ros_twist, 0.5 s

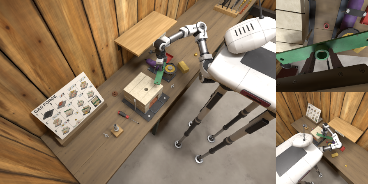R 567 106 260, -15 -6 -99, 37 -93 0, 40. Base. Camera 150 869 1252, 35 -40 -85, -76 -64 -1

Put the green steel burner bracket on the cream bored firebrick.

twist: {linear: {x: -0.021, y: 0.238, z: 0.022}, angular: {x: -0.01, y: 0.10, z: -0.42}}
gripper: {position: 0.026}
cmd_vel: {linear: {x: 0.000, y: 0.000}, angular: {z: 0.000}}
